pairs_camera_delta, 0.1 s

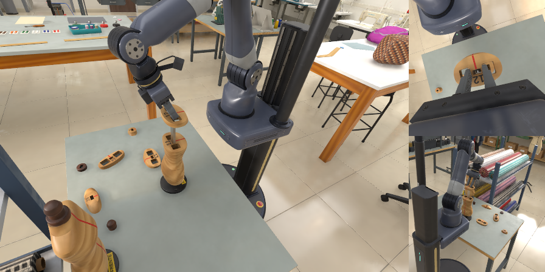R -99 -73 621, 31 57 76, 47 61 -64, 27. Base. Camera 1448, 9 -76 -65

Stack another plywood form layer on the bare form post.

position x=-1 y=+4 z=+4 rotation rx=-0.3 ry=-0.3 rz=+0.3 grip=-27 | base forward=+0 left=+0 turn_left=+0.0
